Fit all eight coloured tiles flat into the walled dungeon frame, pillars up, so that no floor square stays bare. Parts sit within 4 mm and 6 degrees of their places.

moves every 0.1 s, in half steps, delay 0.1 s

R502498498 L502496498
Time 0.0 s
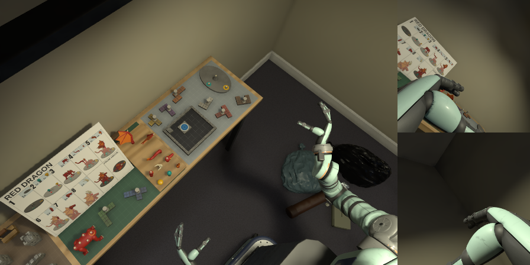C566 R616709365435492575573469560080t513490603i518589604m503590605e668782310 L517747269544488589590498456081t513510603i518411604m503411605e545780157

B502499500
B509497501
B518493502
B526490503
B534487503
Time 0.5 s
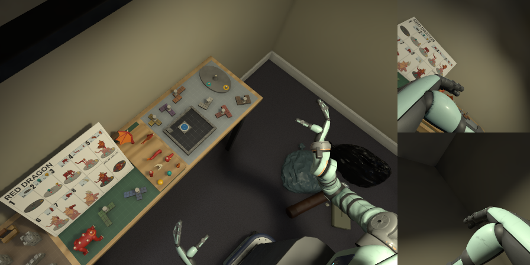C566 R615708368434491575573469560080t513490603i518589604m503590605e666782314 L516747271543488589590498456081t513510603i518411604m503411605e543780160

L499500508 B542484504
B549481505
B554479505
B557478505
R502498502 B560477506
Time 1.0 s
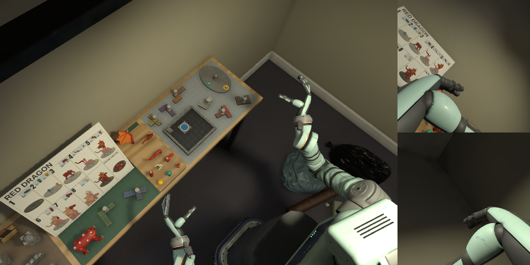C566 R600709396433492574572469562080t513490603i518589604m503590605e655782338 L503747297542488590591497458081t513510603i518411604m503411605e535780183

B563476506
B564475506
B563475506
B561476506
B557478506
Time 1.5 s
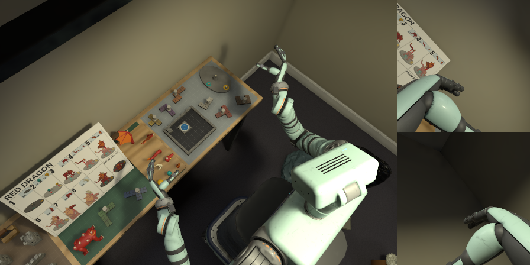C566 R582709430431492572570469564080t513490603i518589604m503590605e638782373 L488747329540489591592497460081t513510603i518411604m503411605e522780215

B553480505
B548482504
B542484504
B534487504
B526490503
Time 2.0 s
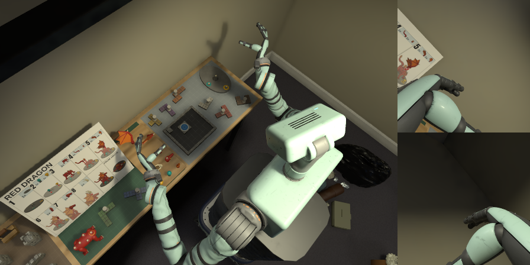C566 R568709456430492571569469565080t513490603i518589604m503590605e624782401 L475747353538489592592497462081t513510603i518411604m503411605e511780240

B517493501
B509496501
hold
hold
hold
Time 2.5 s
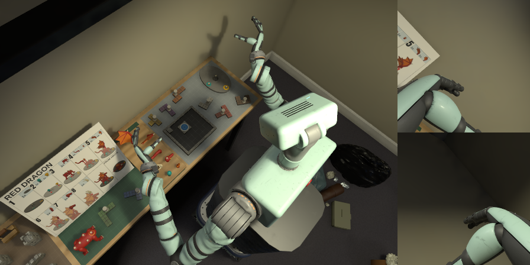C566 R565709462430492571569469565080t513490603i518589604m503590605e620782409 L472747359537489592593498462081t513510603i518411604m503411605e508780248

hold
hold
hold
hold
hold
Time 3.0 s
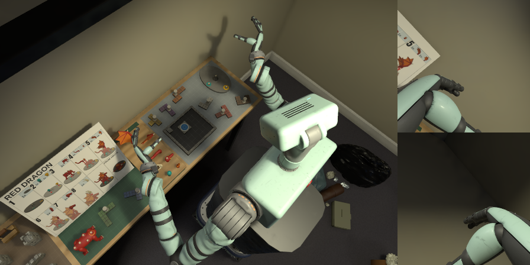C566 R564709461430492571569469565080t513490603i518589604m503590605e620782409 L472747358537488592592497462081t513510603i518411604m503411605e507780248

hold
Ri499500500m500493500
Ri497500500m500474495
Ri496500500m501455478
Ri496500500m502457461
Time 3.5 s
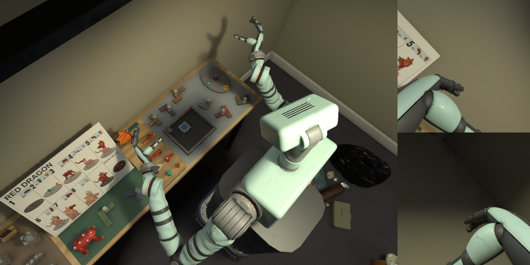C566 R564709461430492571569469565078t513490603i516589604m504572603e620782409 L472747358537488592593497462081t513510603i518411604m503411605e508780248

Rm501475464
Rm500492482
Rm500498494
Rm500499497
R500502500502500500500t500503501i500497501
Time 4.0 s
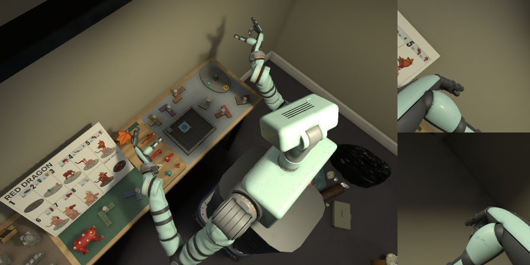C566 R564709461430492571569469565060t513490603i513588604m505537566e620782409 L472747358537488592593497462081t513510603i518411604m503411605e508780248

R492518503508498503500t500508501i500491501
R483540507516496503500t500511501i500488501
R474566504522486502500t500512501i500490500
R462584495526474498500t500511500
R459592487525464492500t500511500i500494499
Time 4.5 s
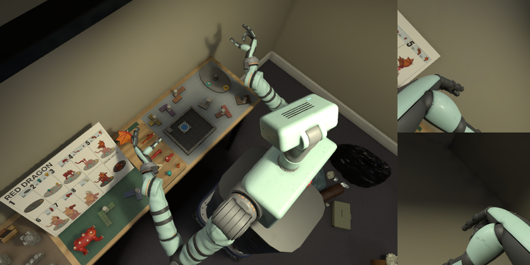C566 R559720462425482563565461565040t513502605i513574606m505536563e628785405 L472747358537488592592497462081t513510603i518411604m503411605e508780248

R455594481519458485500t500510500i500491500
R454592476513452481500t500510500i500489500
R452588474510450475500t500509500i500489500
R450584474508448469500t500509500i500494500
R446578476507446462500t500503500i500495500
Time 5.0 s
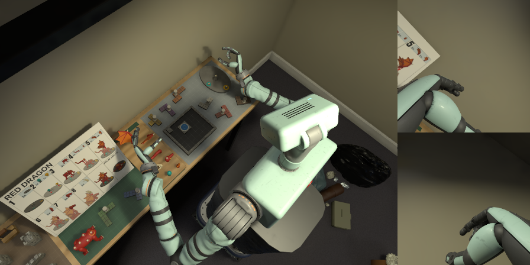C566 R546744456405488529531443577021t513515605i513562606m505536563e647783403 L472747358537488592593498462081t513510603i518411604m503411605e507780248

R441570481505448456500t500504500
R435564489506452452500t500505499i500492499m500500499
R428556497504456450500t500502500i500499500
R420548500502458448500
R417544504496466448500
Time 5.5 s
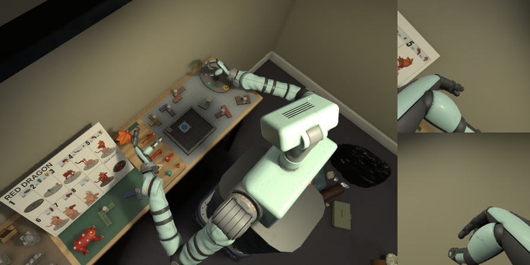C566 R526767450407532480464442573011t513522605i513555606m505536562e646770419 L472747358537489592593498462081t513510603i518411604m503411605e508780248

R419544508492476449500
R425548512486486451500
R422554500480494452500
R430556495479502454500
R440556491481506456500
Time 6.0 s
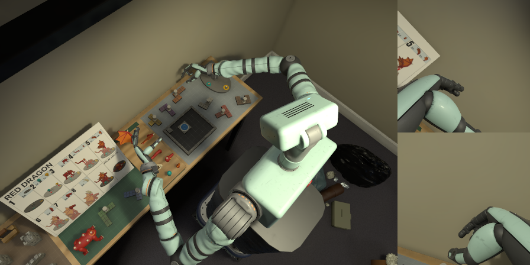C566 R505784449434563458433477570012t513521605i513557606m505536562e620739439 L472747358537488592593497462081t513510603i518411604m503411605e508780248

R455546489487506465500
R473530490492506475500
R488516493495504486500
R498504496
hold
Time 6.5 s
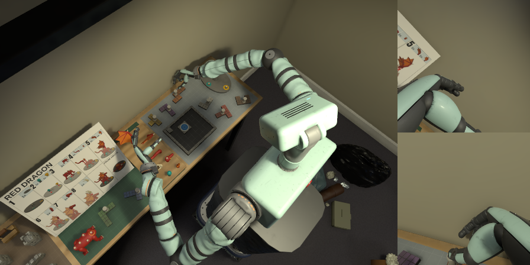C566 R496794447448572453433500574012t513521605i513557606m505536562e597726437 L472747358537488592593497462081t513510603i518411604m503411605e508780248

R502498498
hold
R502510494
R503526492
R501534490
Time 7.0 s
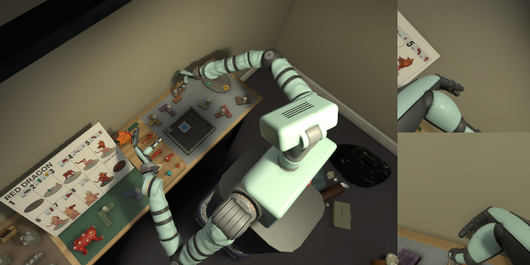C566 R496796447448572453433500574012t513521605i513557606m505536562e596726437 L472747358537488592593497462081t513510603i518411604m503411605e508780248

R499538490t500502500i500498500
R497534490t500506500i500494500
R495526492i500493500
R496514494t500506500i500493500m500500501
Rt500506500i501493500
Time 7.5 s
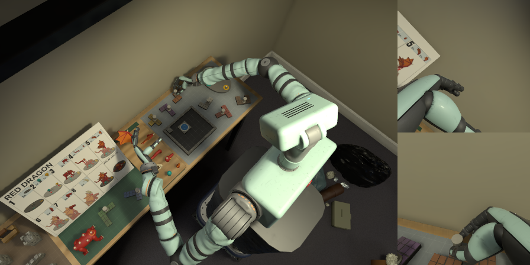C566 R495806444449572453433500574005t513526605i513552606m505536562e595736434 L472747358537488592593497462081t513510603i518411604m503411605e508780248

R502498498t499502499i500496499
Rt500506498i501493497m500500499
Rt500510496i501489495m500500497
Rt501513496i502488496
Ri502489496m500500497
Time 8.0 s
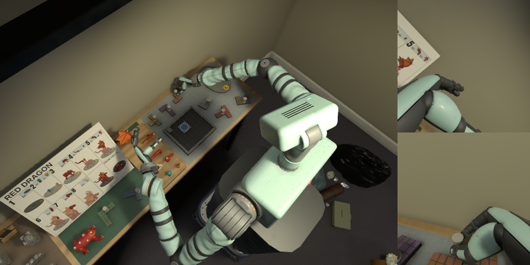C566 R495806444448572453433500574002t513527605i513549605m505536561e594737434 L472747358537488592593497462081t513510603i518411604m503411605e508780248

Rm500500497
Rt500509497i501492497
R504492496t500505499i501495499m500500497
Rt500506498
hold
hold
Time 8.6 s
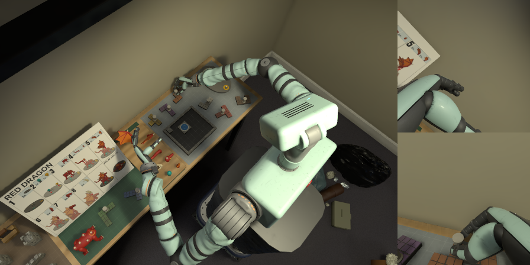C566 R495806444448572453433500574003t513527605i514550606m505537556e594736434 L472747358537488592593497462081t513510603i518411604m503411605e508780248

hold
hold
hold
R502480498t501505499
R502464498t501504499i500495498m500500501
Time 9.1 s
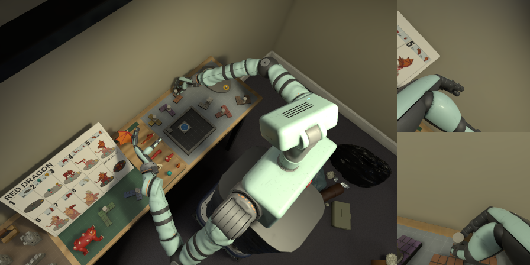C566 R495805444448572453433500574003t512528604i514550606m505537556e594736434 L472747358537488592593497462081t513510603i518411604m503411605e508780248

R500448494502500500500
R501438484
R500450450500502500500e472416494
R500468418500504500500e454416478
R503480402502506500500t502506498i501494498e441418463
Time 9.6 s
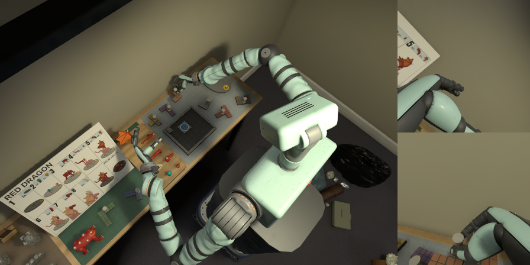C566 R494793437447572454434499575003t513527605i513550606m505537557e591718435 L472747358537488592593498462081t513510603i518411604m503411605e508780248

R502486392502506498500t501507498m500500499
R503488388502506498500t501508498i501493498
R503488388502504498500m500501498
R502492392502504498500
R503498404500504500500t501507498i501494498e432470419
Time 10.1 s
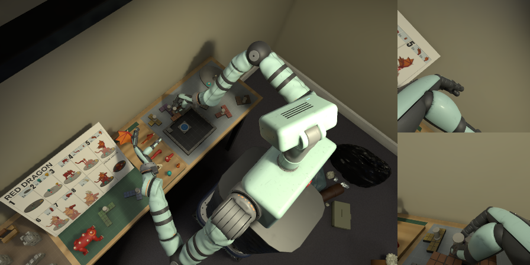C566 R495790407445573459439498579003t513527604i513550606m505537556e574700422 L472747358537488592592497462081t513510603i518411604m503411605e508780248

R503516436500504500500t501505499i501495499e441494429
R500532468m500499501
R503538488e490542501
R504530498e505540518
R504516500e505528514
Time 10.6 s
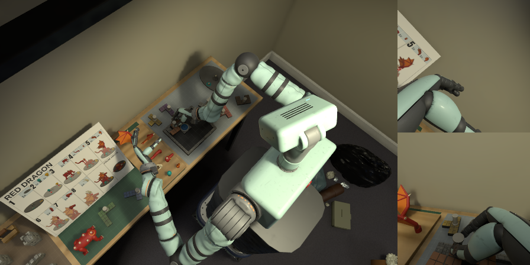C566 R495797395444573461441498580003t513527605i513550606m505537556e563701410 L472747358537488592592497462081t513510603i518411604m503411605e508780248

hold
hold
hold
hold
hold
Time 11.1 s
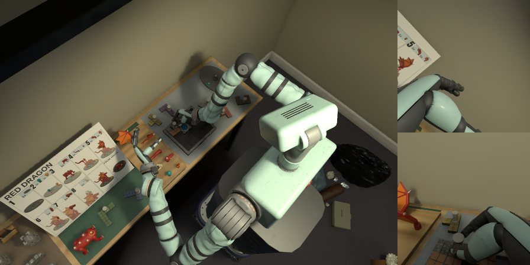C566 R495799395445573461440498580003t513527605i513550606m505537556e563704411 L472747358537488592593497462081t513510603i518411604m503411605e508780248

hold
hold
R504498500
R504498502
hold
hold
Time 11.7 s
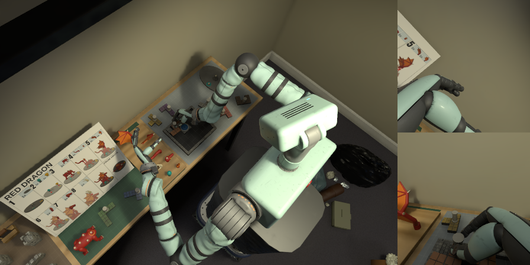C566 R495799395445573461441498580003t513527605i513550606m505537556e563705412 L472747358537488592592497462081t513510603i518411604m503411605e508780248

hold
R500498500502496498500
R498502500502490496500
R496502502502490496500
R496502504502490496500
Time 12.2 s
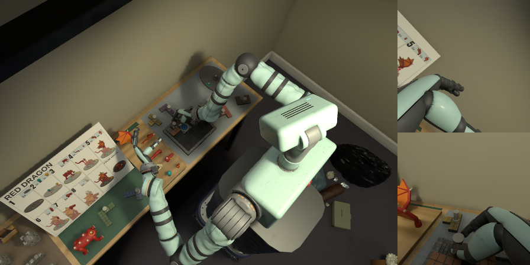C566 R494800396448575459437498578003t513527605i513550606m505537556e563705412 L472747358537488592593497462081t513510603i518411604m503411605e508780248

R500502502
R502500500
R502500498
R502502498
R502504500
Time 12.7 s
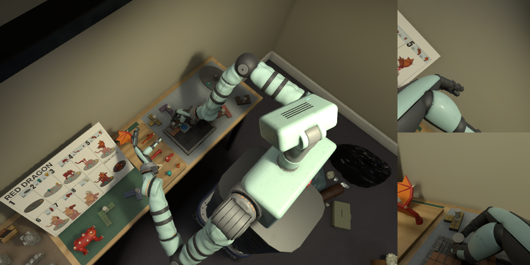C566 R494801396450576458434499575003t513527605i513550606m505537556e564706412 L472747358537488592593497462081t513510603i518411604m503411605e508780248

R504504500
R504502500
hold
hold
hold
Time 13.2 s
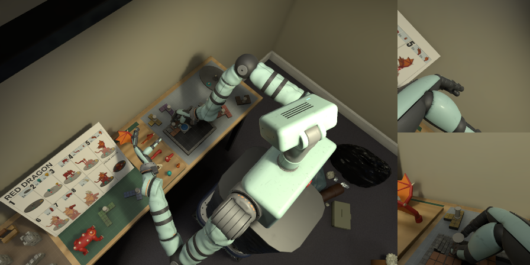C566 R494802396450576458434499575003t513527605i513550606m505537556e564707413 L472747358537488592592497462081t513510603i518411604m503411605e508780248

R502498500502500500500
R500500500
R500502500
R502504500t500504499i500496499m500500501
Rt500501500i500499500
R502498500t500499500i500501500m500500499
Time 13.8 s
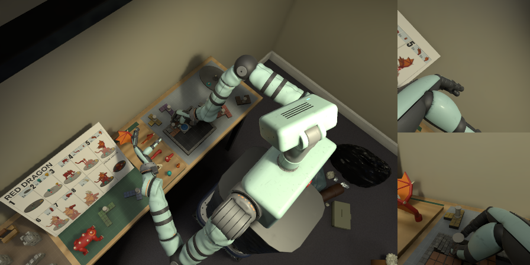C566 R493804396450576458434498575003t513527605i513550606m505537556e563708412 L472747358537488592593497462081t513510603i518411604m503411605e508780248

R502498498t500499500i500501500m500500499
Rt500498500i500502500
Rt500497500i500502500
Rt500494500i500507500m500500501
Rt500496499i500506499m500500504
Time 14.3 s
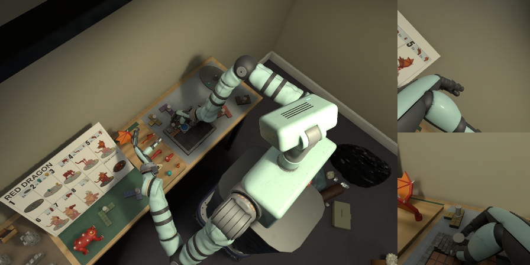C566 R493804396450576459434498575007t513525605i513552606m505537556e563708412 L472747358537488592593497462081t513510603i518411604m503411605e508780248

hold
R504492502i500501500m500500504
R508482505m500500502
R512466507t500501501m500500502
R513450509m500500502
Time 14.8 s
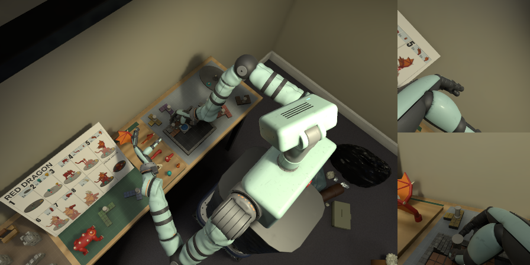C566 R494802396450576459434498575013t513521604i513558606m505536561e563707412 L472747358537488592592497462081t513510603i518411604m503411605e508780248

R513446509
R514456507
R510472505
hold
hold
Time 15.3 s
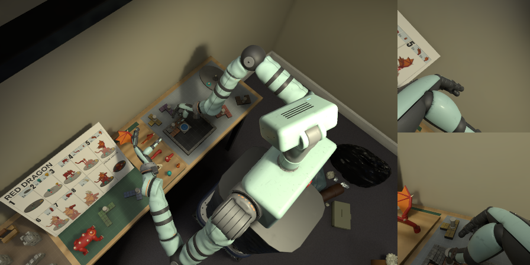C566 R496792398450576459434498575012t513522605i513558606m505536562e567697414 L472747358537488592592498462081t513510603i518411604m503411605e508780248

hold
R502496498
R499498488498496498500
R494502467494488498500
R488502443490478495500e501524510
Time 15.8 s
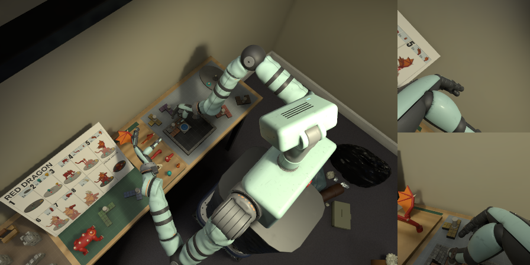C566 R496791397451576458433499575012t513522605i513558606m505536562e567697414 L472747358537488592593497462081t513510603i518411604m503411605e508780248

R484500421486468495500e505534516
R481492406482458497500e508542521
R482480400482450501500e512550525
R483466402484446505500e516558527
R486452417485442509500
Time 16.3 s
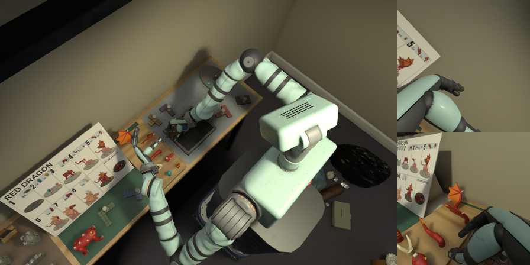C566 R491790371475570433411510544012t513522605i513558606m505536562e568705417 L472747358537488592593497462081t513510603i518411604m503411605e508780248

R490440441489440513500
R496438474494442520500
R503440510500448522500
R510448549506452525500e540578523
R520464582512458523500e543582519
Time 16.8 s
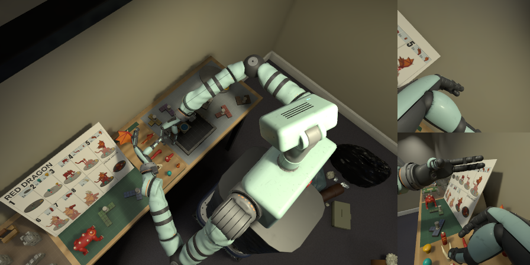C566 R490775363504566425400497492012t513522605i513558606m505536562e575722425 L472747358537488592592497462081t513510603i518411604m503411605e508780248

R534486613516466521500e549578518
R548504634521472518500e551570514
R563522645523476512500e549564510
R577538650524480506500e550558506
R587548643522484500500e548550504
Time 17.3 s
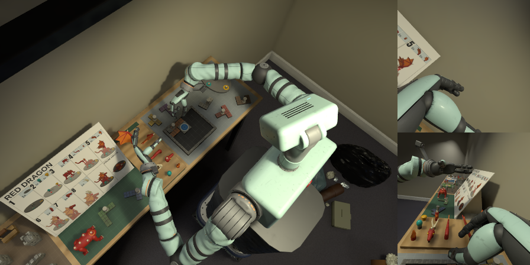C566 R500775394511578439408486465012t513522605i513558606m505536562e589741430 L472747358537488592592497462081t513510603i518411604m503411605e508780248

R594550630520488496500e544540501
R598550614519490493500e540534499
R593546593515490493500e534528499
R579538570511492493500e526520498
R560528549509494493500e516514499
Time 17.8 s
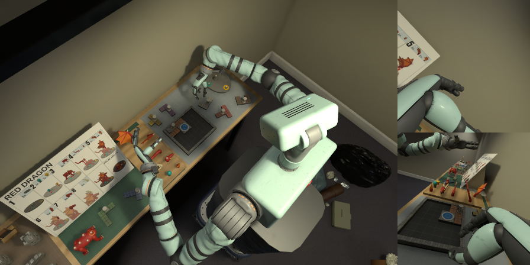C566 R528790430520587456412496452012t513522605i513557606m505536562e602753430 L472747358537488592592497462081t513510603i518411604m503411605e508780248

R538516529e508506499
R517506511502498498500e500502500
hold
hold
hold
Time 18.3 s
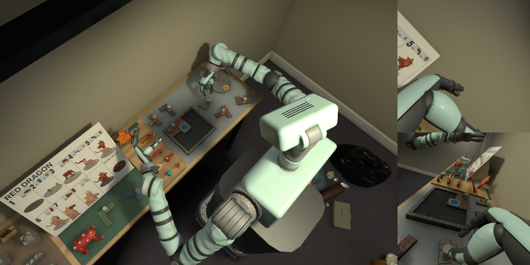C566 R535793436523588459413500450012t513522605i513558606m505536562e605755430 L472747358537488592593497462081t513510603i518411604m503411605e508780248

hold
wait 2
R500496496
hold
hold
R502514494
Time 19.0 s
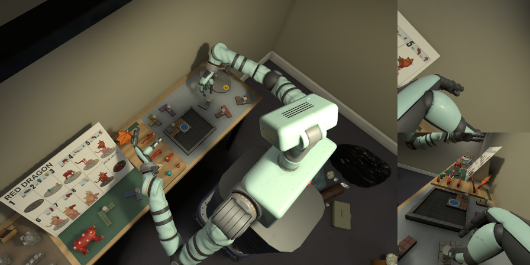C566 R534793436523588459413500450012t513522605i513558606m505536562e605755430 L472747358537488592593497462081t513510603i518411604m503411605e508780248

R505530488
R507536486502500500500
R507538488t500504499i500495499
R507534490t500506499i500493499
R505526492t500506500
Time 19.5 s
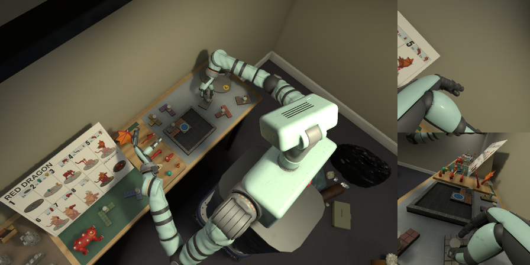C566 R535802433523588460413500450009t513524605i513555606m505536562e606759428 L472747358537488592593498462081t513510603i518411604m503411605e508780248

R504514496i500495500
Rt500497500i500496500
Rt500502499i500498499
Rt500507498i501495498m500500498
Rt501513496i502492497m500500497
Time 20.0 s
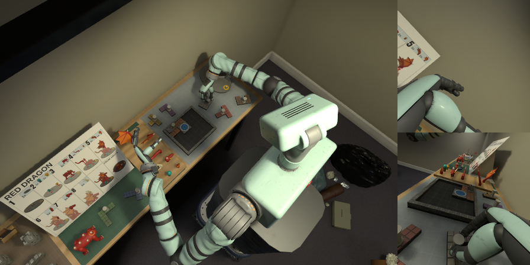C566 R536805433523588460413500450004t513526604i513550605m505536562e606761427 L472747358537488592593497462081t513510603i518411604m503411605e508780248

Ri501492497
R502494498t501510497m500500497
R502480498t501508498m500500497
R502466498t500507498i501493498
R498450494500504500500m500500497
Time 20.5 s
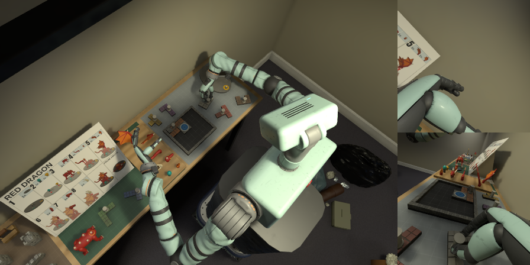C566 R536804433523588460413500450002t513528604i513550605m505537558e607761427 L472747358537488592593497462081t513510603i518411604m503411605e508780248

R495442488500510500500t500507498
R488456473500526500500t501506498m500500497
R477478454500542500500i501494498
R472492444498552500500m500501498
R471500440498558500500
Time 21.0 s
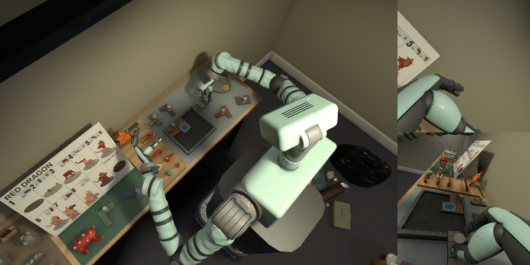C566 R531793425514589456404501472003t513528604i513550605m506537554e614761429 L472747358537488592592498462081t513510603i518411604m503411605e508780248

R469502439500560500500e530540474
R467502437500558502500e518540469
R469502437500558502500t500506499e509538467
R469500435500558500500e495542462
R467500435500558500500m500500501e480548450
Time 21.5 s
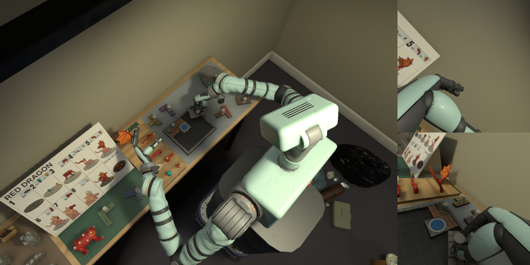C566 R522795410491589455402501522003t513528604i513550605m506538553e621770422 L472747358537488592592498462081t513510603i518411604m503411605e508780248

R467500437502560502500
R469502437502560500500
R467502437500560500500
R467502437502560500500
R467502435502560498500e432524415
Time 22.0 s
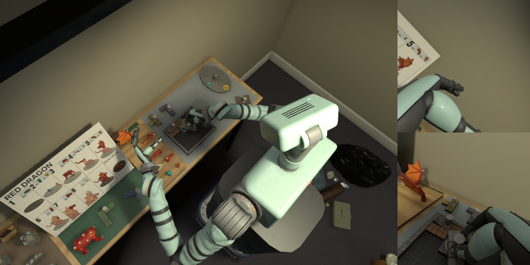C566 R511795391466589468433501574003t513528604i513550605m506538554e611784404 L472747358537488592593497462081t513510603i518411604m503411605e508780248

R469502437500556498500e431506435
R472502446502550500500e439502431
R483510463502534500500e462502445
R491518481500518500500
R498512494500508500500
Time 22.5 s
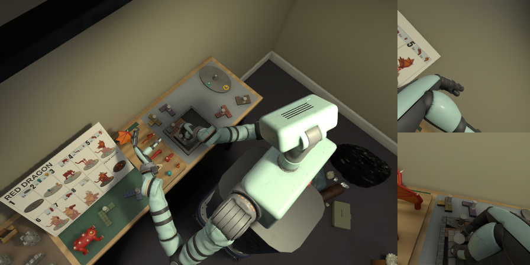C566 R503798378457589486470500595003t513528604i513550605m506538554e596787384 L472747358537488592593497462081t513510603i518411604m503411605e508780248

hold
R504498500
hold
hold
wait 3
R504498502
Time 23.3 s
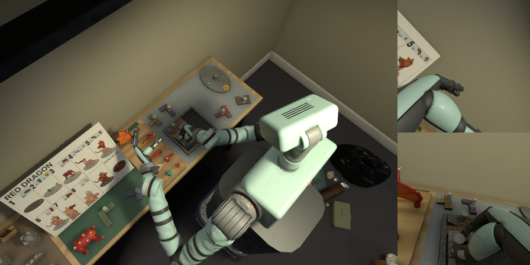C566 R503799378457589487472500596003t513528604i513550605m506538554e595788382 L472747358537488592593497462081t513510603i518411604m503411605e508780248

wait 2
R502496500
hold
R504498500500500502500
R504502498498498504500
R504502498
